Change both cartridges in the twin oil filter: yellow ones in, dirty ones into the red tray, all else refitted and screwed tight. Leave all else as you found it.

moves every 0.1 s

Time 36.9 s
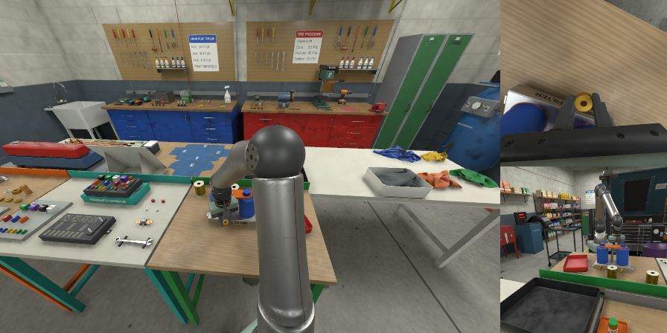C533 R473653368501600500408500461025e510536314

R499539498501506500500
R500530499
R500520500
R500512500
R500509499
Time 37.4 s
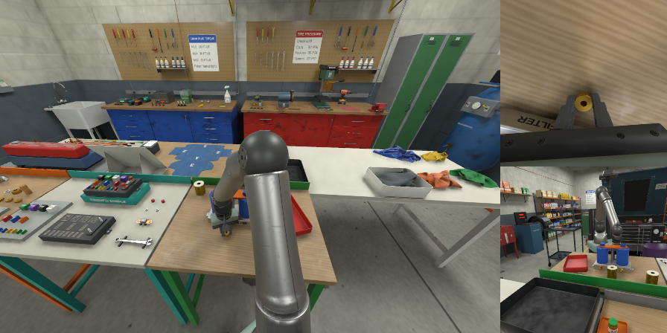C533 R473671368500600500405501470025e506541322

R500506500
R500503500
hold
hold
R500502500499500500521
hold
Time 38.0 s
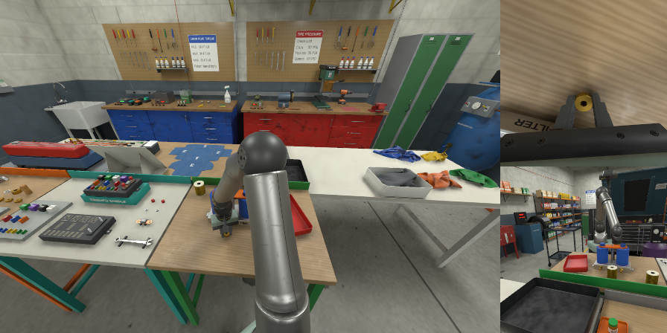C533 R472672368500600500405500470037e506542323

R500502500500500500500
R500500500
R500497500
R500490500
R500481500500504500528
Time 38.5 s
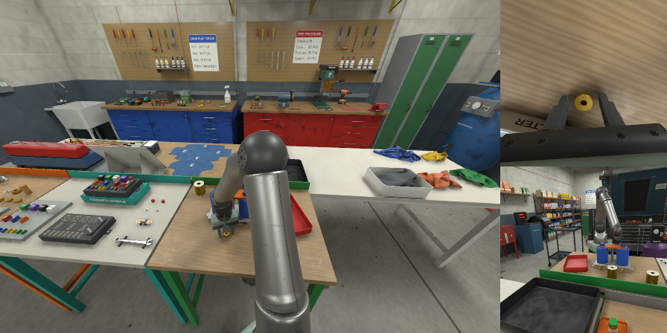C533 R473671368500600500405500470046e506541322

R501469501500517500500
R501459502500531500500
R500453503500537500500
R500453505500539500500
R501453507500539500500
